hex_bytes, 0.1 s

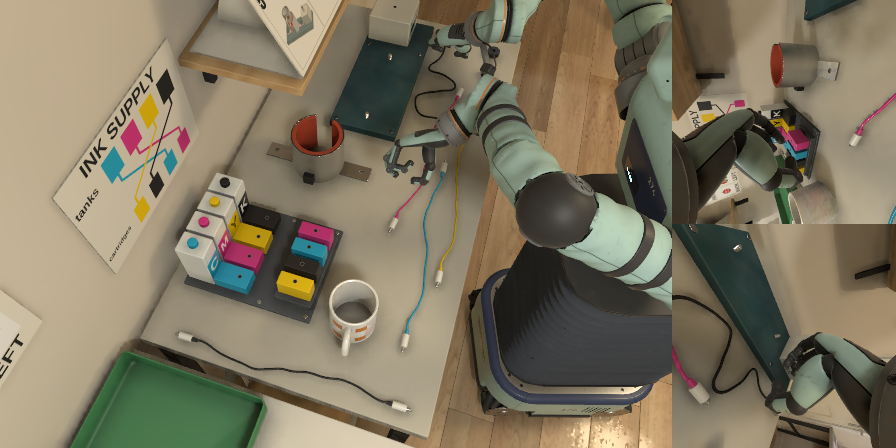R 247 843 925, 16 90 40, -92 0 39, 13, tips 14 21 91, 14 57 91, 6 37 62. L 119 804 554, -26 75 -61, 91 0 -40, 13, tips 14 -22 91, 14 -57 91, 5 -37 62. Base. Camera 1739, 0 87 50, 100 0 0

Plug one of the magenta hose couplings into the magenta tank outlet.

85F77084D81472081CD4780080080080080080080080080085C8028B18107C180FD55800800800800800800800800800800800800
